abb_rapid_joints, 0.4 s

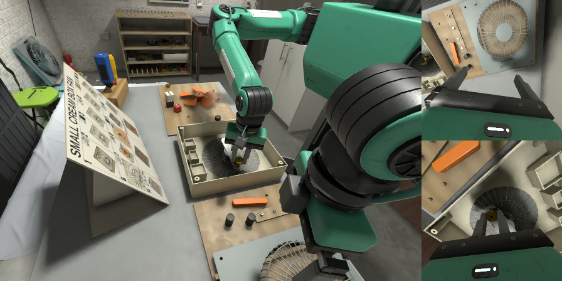R joints 93 6 -106 85 -86 75 26, 568 74 855, 0 0 -100, 79 -62 0, 24. L joints 93 46 -83 78 90 -99 -3, 686 351 1016, 0 1 -100, 57 82 1, 110. Torso joints 587. Base. Camera 874 393 1302, -39 -64 -66, -89 45 8
T_ROB_R: MoveAbsJ [92.6,5.9,-105.7,84.6,-85.8,74.9,25.8], vmax, fine, tool0;
T_ROB_R: g_MoveTo 24.2;
T_ROB_L: MoveAbsJ [93.4,46.0,-83.5,77.9,89.8,-99.5,-2.8], vmax, fine, tool0;
T_ROB_L: g_MoveTo 110.0;
Set_torso [587.5];
Set_base [0.0,0.0,0.0];

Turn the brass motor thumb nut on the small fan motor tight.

T_ROB_R: MoveAbsJ [93.0,5.8,-106.1,84.7,-85.6,74.6,52.0], vmax, fine, tool0;
T_ROB_R: g_MoveTo 18.3;
Set_base [0.1,0.1,0.0];
